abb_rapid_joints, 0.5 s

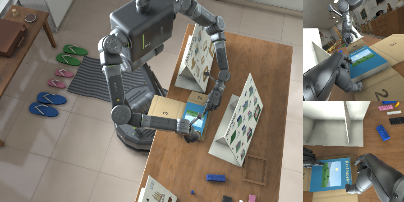R joints 54 28 -71 76 72 -64 49, 467 -65 87, -52 39 -76, 85 10 -53, 47, tips 15 5 123, 15 90 124, 6 44 75, -10 40 66, -22 39 60. L joints 24 41 -53 82 114 -34 -69, 410 111 31, 2 -45 -89, -50 77 -40, 45, tips 17 -7 123, 15 -89 124, 6 -44 75, -10 -40 66, -21 -39 60. Torso joints 366. Base. Camera 885 -711 1754, -37 31 -88, 65 76 0
T_ROB_R: MoveAbsJ [53.6,28.3,-71.0,76.2,71.8,-63.6,49.2], vmax, fine, tool0;
T_ROB_R: g_MoveTo 47.3;
T_ROB_R: Set_thumb [15.1,4.5,123.1];
T_ROB_R: Set_index [14.8,90.2,124.1];
T_ROB_R: Set_middle [6.1,43.5,74.8];
T_ROB_R: Set_ring [-9.8,40.3,65.9];
T_ROB_R: Set_little [-21.6,39.4,59.8];
T_ROB_L: MoveAbsJ [23.7,40.8,-53.2,82.1,114.0,-34.4,-69.5], vmax, fine, tool0;
T_ROB_L: g_MoveTo 44.9;
T_ROB_L: Set_thumb [16.7,-6.6,122.9];
T_ROB_L: Set_index [14.9,-89.1,123.9];
T_ROB_L: Set_middle [6.0,-43.7,74.7];
T_ROB_L: Set_ring [-9.9,-40.0,66.4];
T_ROB_L: Set_little [-20.9,-39.3,59.7];
Set_torso [366.1];
Set_base [0.0,0.0,0.0];

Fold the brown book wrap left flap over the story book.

T_ROB_R: MoveAbsJ [50.6,28.4,-72.5,81.7,67.5,-62.3,55.1], vmax, fine, tool0;
T_ROB_R: g_MoveTo 46.4;
T_ROB_R: Set_thumb [14.9,4.0,123.3];
T_ROB_R: Set_index [15.5,87.8,124.7];
T_ROB_R: Set_middle [6.0,43.6,74.3];
T_ROB_R: Set_little [-21.4,39.4,59.9];
T_ROB_L: MoveAbsJ [22.7,39.9,-52.2,80.8,115.1,-34.9,-72.1], vmax, fine, tool0;
T_ROB_L: g_MoveTo 49.0;
T_ROB_L: Set_thumb [11.8,-2.9,122.9];
T_ROB_L: Set_middle [6.0,-43.7,75.0];
T_ROB_L: Set_ring [-10.0,-40.1,65.6];
T_ROB_L: Set_little [-20.6,-39.3,59.8];
Set_base [0.1,-0.2,0.0];
